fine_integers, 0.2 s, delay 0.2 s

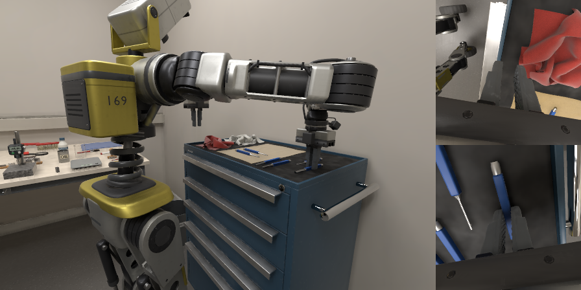R 417 -401 409, 0 0 -100, -33 -95 0, 10. L 411 121 516, 0 0 -100, 95 -31 0, 16. Base. Camera -308 -557 614, 78 60 -20, 61 -79 0
41726,-40118,40940,-30942,5187,-6,954,41073,12099,51619,25407,18418,55,1648,0,0,0

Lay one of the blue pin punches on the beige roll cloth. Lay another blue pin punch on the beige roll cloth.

42137,-38446,44535,-31146,3729,-13,48,41075,12099,51621,25409,18421,55,1648,7,6,-7
